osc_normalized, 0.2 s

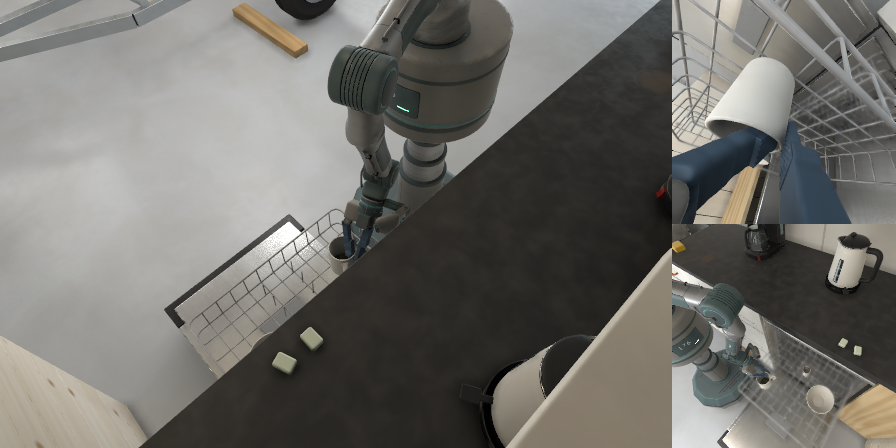R 475 161 599, 61 22 -76, -37 93 -3, 5. Camera 902 640 1738, -34 -44 -83, -73 68 -6

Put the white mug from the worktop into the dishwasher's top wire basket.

[0.001, 0.000, -0.028, 0.000, 0.000, 0.000, 1.00]
